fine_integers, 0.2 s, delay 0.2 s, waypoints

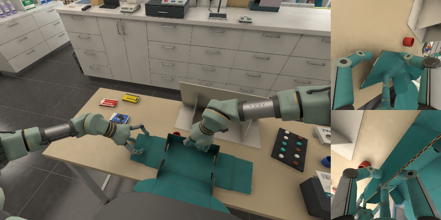R 489 -9 84, 12 20 -97, -99 4 -11, 1, tips 0 -15 131, 4 -1 133, -6 -1 134. L 480 219 41, 29 -65 -70, 65 -40 64, 67, tips 0 41 143, 36 -21 143, -35 -20 143. Base. Camera 106 21 667, 68 16 -72, 23 -97 0
48855,-861,8408,-20342,20827,922,65,0,-1532,13100,409,-50,13339,-551,-59,13369,48002,21916,4135,21282,9867,-144,6662,0,4148,14338,3599,-2078,14324,-3544,-2040,14320,0,0,0

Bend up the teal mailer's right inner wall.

49606,-923,7290,-20709,21188,1719,1323,0,-340,12327,-1872,-1097,11178,1733,-1015,11273,47867,17964,4204,21272,9862,-115,6599,0,4168,14342,3620,-2068,14294,-3540,-2027,14328,2,10,2
